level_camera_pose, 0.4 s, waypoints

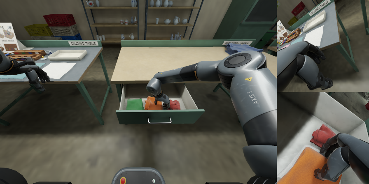R 167 565 433, -14 99 9, 99 15 -7, 47, tips 17 15 123, 26 78 125, 6 78 124, -15 79 121. L -469 296 349, -1 100 0, 44 1 -90, 54, tips 17 -11 124, 27 -82 125, 6 -82 125, -16 -82 121. Base. Head 0 45. Camera 1236, 0 71 71, 100 0 0
R542641358486599509599515493047t500500500i500500500m500500500r500500500 L383574337499600500544501410054t500500500i500500500m500500500r500500500 B500500500 E500500

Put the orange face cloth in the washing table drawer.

R541642358486599510599515493046i500499500r500499500 Lm500499500r500500501
